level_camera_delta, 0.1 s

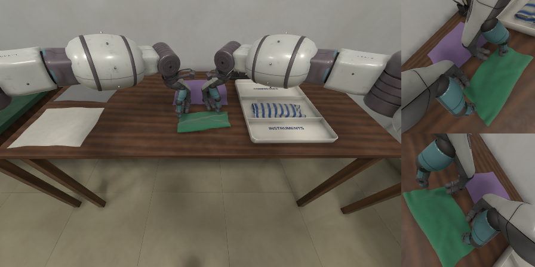R 65 479 587, 20 95 -26, -55 33 77, 33, tips 21 33 153, 30 90 156, 6 84 154. L -85 472 551, -6 93 -35, -25 -35 -90, 51, tips 21 -23 153, 30 -95 155, 6 -93 155. Base. Head 0 49. Camera 1321, 0 75 66, 100 0 0

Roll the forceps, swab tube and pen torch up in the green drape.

R501493488502502503503t500498500i500496499m500502500 L504495492505513499499t500500500i500502500m500499500 B500500500 E500500
